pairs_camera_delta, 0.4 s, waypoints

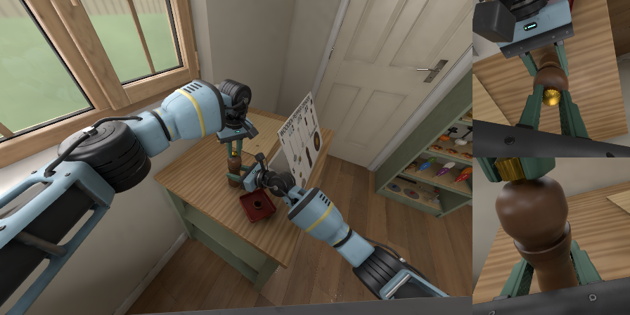R -11 56 643, -77 -14 62, 58 -56 59, 46. L -7 -17 569, -1 73 69, -92 27 -29, 23. Base. Camera 566, 0 -72 -69

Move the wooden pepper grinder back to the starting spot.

R: position x=+0 y=+1 z=+1 rotation rx=-0.2 ry=-0.1 rz=-0.4 grip=-10 | L: position x=+0 y=+1 z=+1 rotation rx=-0.1 ry=+0.1 rz=+0.2 grip=+22
